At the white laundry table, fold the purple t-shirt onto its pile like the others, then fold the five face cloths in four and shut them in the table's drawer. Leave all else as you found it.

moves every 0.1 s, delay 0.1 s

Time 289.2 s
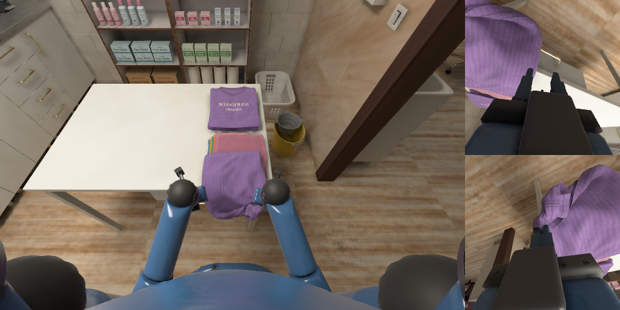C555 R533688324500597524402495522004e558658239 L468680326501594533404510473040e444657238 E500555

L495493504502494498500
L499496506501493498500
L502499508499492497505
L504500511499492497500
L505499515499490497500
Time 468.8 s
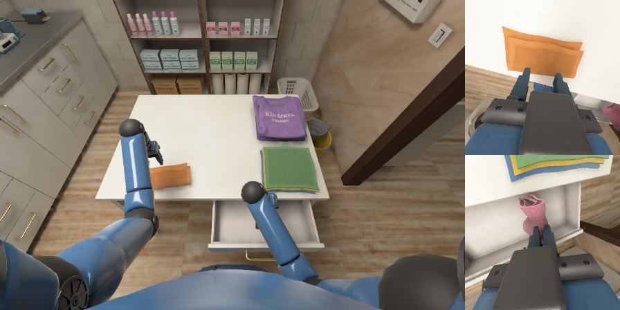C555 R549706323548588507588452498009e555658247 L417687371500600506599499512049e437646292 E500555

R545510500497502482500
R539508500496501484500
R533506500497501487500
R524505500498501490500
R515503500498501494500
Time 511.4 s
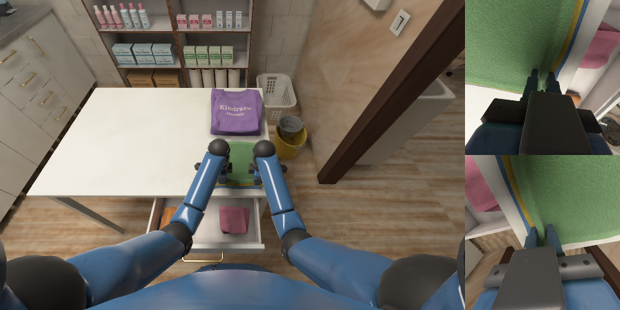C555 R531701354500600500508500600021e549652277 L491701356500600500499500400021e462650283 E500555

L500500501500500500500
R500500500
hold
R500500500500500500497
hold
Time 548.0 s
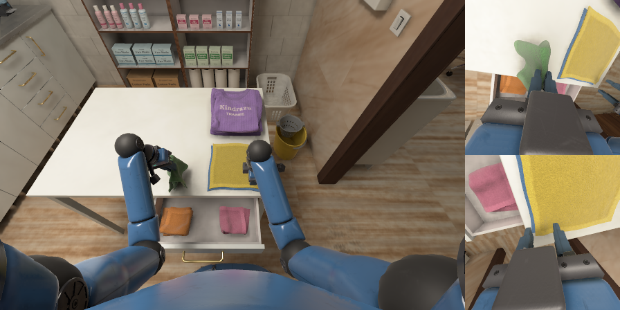C555 R524685350501599514501486599042e548654271 L446672353531592524594466507010e443655270 E500555

L522501473501506490500
L524501471500507490500
L525502470498507489500
L525502471497506489500
L525502472496506490500
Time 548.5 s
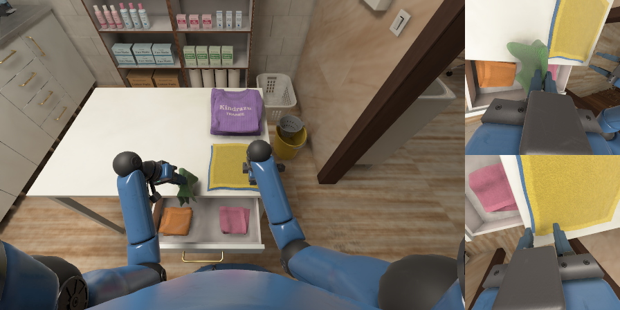C555 R524685350501599514501486599042e547654271 L458673337551584518586449497009e446657256 E500555

L524503475495505491500
L523504478495504491500
L523507481495503491500
L522512482494503492500
L521518484494503493500
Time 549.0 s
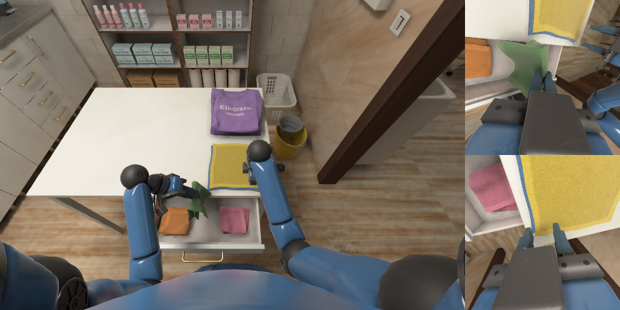C555 R524685350501599514501486599042e547654271 L471677325565576506576435496009e448658248 E500555

L520523486495502493500
L517524489496501495500
L512525493497501497500
L508525496
L504524499
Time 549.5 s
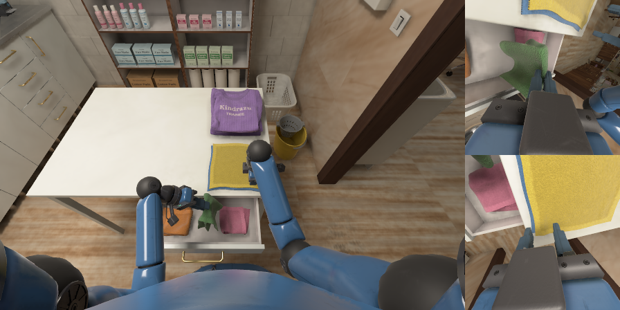C555 R524685350501599514501486599042e547654271 L479690320571571499571429499009e448658242 E500555

L502521500
L501516500
L500509500
hold
hold
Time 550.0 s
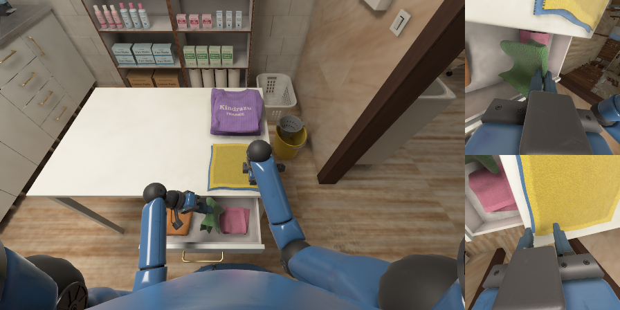C555 R524685350501599514501486599042e547654271 L480697320571571499571429499009e449658241 E500555

hold
hold
hold
hold
hold
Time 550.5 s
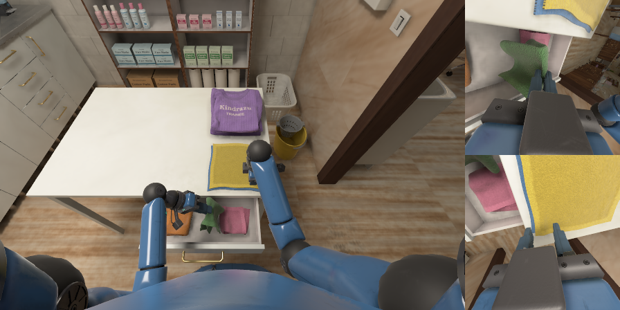C555 R524685350501599514501486599042e547654271 L480697320571571499571429499009e449658241 E500555

hold
hold
hold
hold
hold
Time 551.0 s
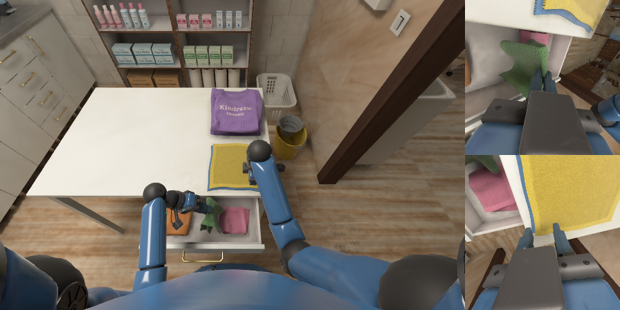C555 R524685350501599514501486599042e547654271 L480697320571571499571429499009e449658241 E500555

hold
hold
L512495499500500498500
L524491499500500497500
L532489499500500497500
L536490498500500496500
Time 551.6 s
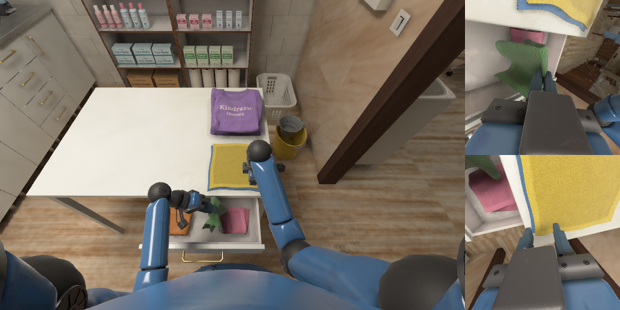C555 R524685350501599514501486599042e548654271 L489694320573569499569427499009e448658240 E500555

L534494499500500494500
L529498500500500494500
L522500500500500495500
L516501500500500496500
L507502500
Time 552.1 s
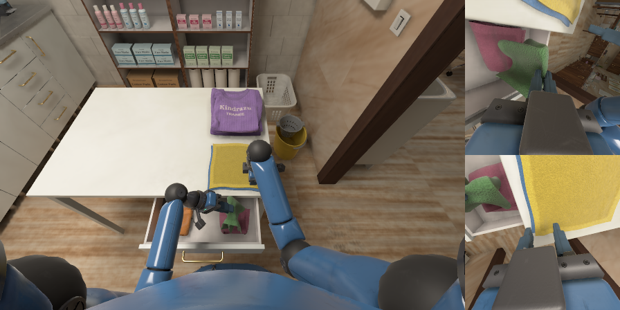C555 R524685350501599514501486599042e547654271 L503693319578562499562422499009e447658241 E500555

L499504500
L493507499
R500500500 L490510499
L489511500
L488511500
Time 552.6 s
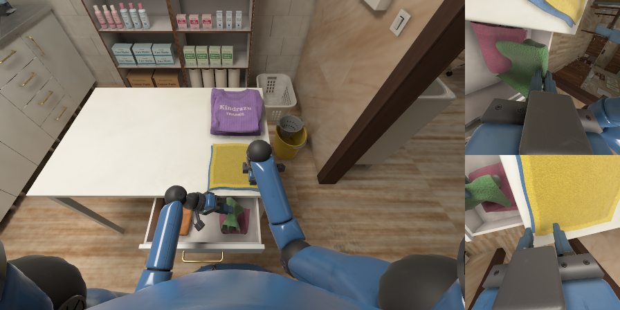C555 R524685350501599514501486599042e547654271 L500698319579561499561421499009e447658240 E500555

L487510500
L486509500
L484509500500500501500
L482509500500500502500
L482509500500500503500
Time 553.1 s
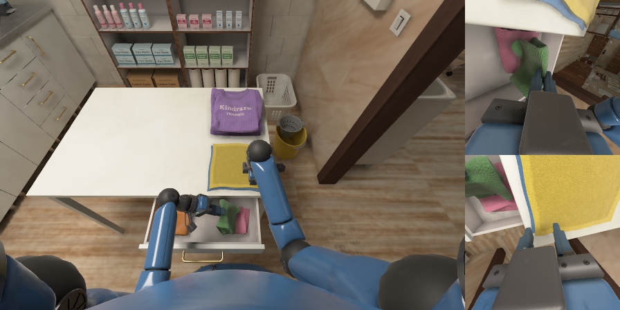C555 R524685350501599514501486599042e547654271 L491703319578562499562422499009e448658241 E500555

L482509500
L482511500500500502500
L481512500500500503500
L484510500500500503500
L488507500500500502500
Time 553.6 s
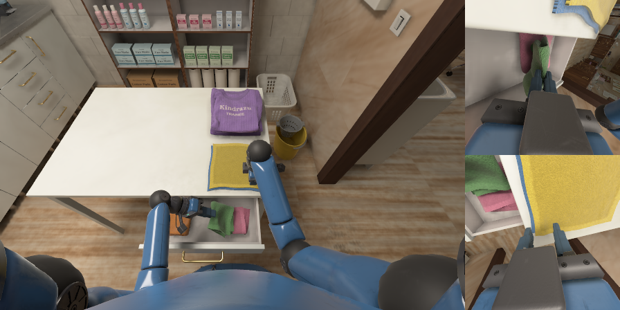C555 R524685350501599514501486599042e547654271 L482709319575566499566425499009e449658242 E500555

L493504500
L498502500500500501500
L500500500
hold
hold
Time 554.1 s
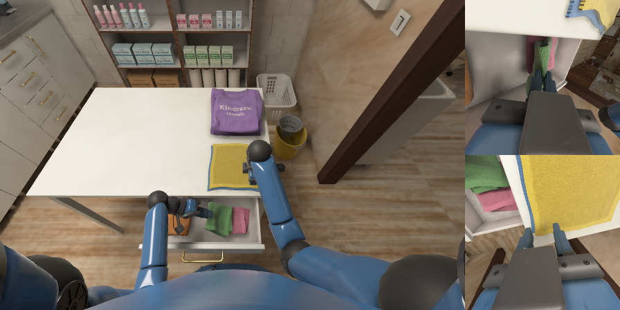C555 R524685350501599514501486599042e547654271 L480710320575567499567425499009e449658242 E500555

hold
L496504500500500501500
L491508500500500502500
L486512500500500503500
L482516500500500504500
L481518499500500504500
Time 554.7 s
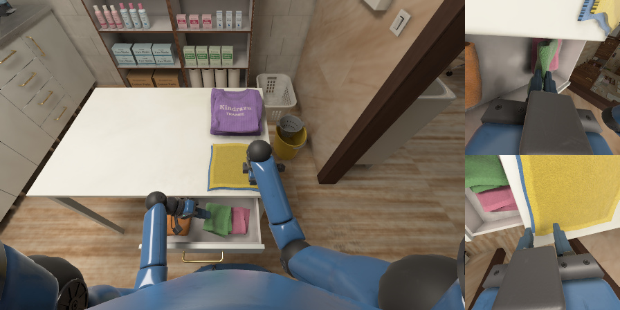C555 R524685350501599514501486599042e547654271 L475714320573569499569427499009e449658244 E500555

L482518500500500504500
L483517500500500504500
L484516500500500504500
L485516500500500504500
L486515500500500503500
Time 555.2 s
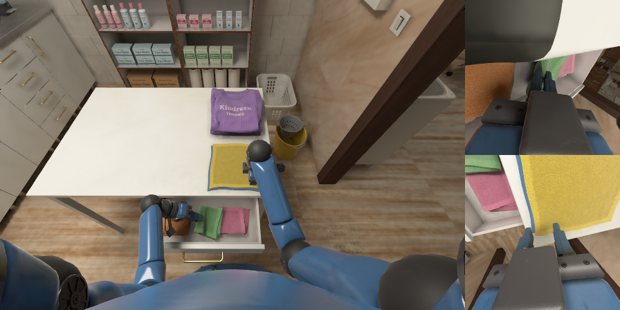C555 R524685350501599514501486599042e547654271 L466724320568573499573432499009e448658247 E500555

L489511500500500502500
L492507500500500502500
L496504499
hold
hold
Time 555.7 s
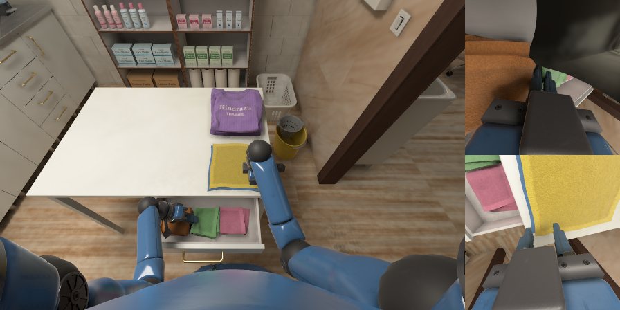C555 R524685350501599514501486599042e548654271 L461728320566575499575434499009e447658249 E500555

hold
L501499500
L502499500500500500515
L503498500
L504497500500500500523
L504496500
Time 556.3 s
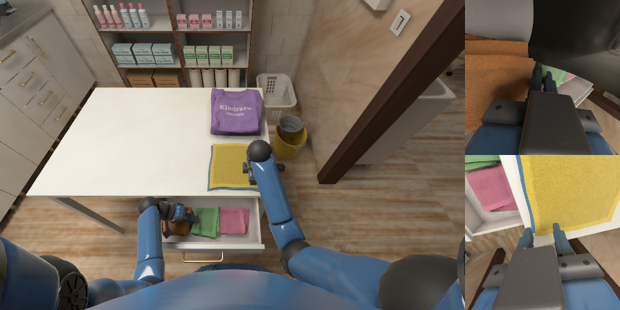C555 R524685350501599514501486599042e547654271 L462728320566575499575434499025e448658248 E500555

L502495500
L498494500
L494492500
L491489500500500501500
L489487500
